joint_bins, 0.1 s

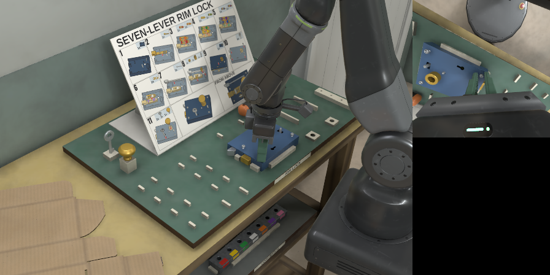R joints -4 32 123 0 26 163, 358 -45 882, 0 0 -100, -35 93 0, 14. Torso joints 480. Base. Camera -36 885 1694, 40 -68 -61, -85 -52 2

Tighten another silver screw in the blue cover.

129 125 128 128 132 85 34 128 128 128 128
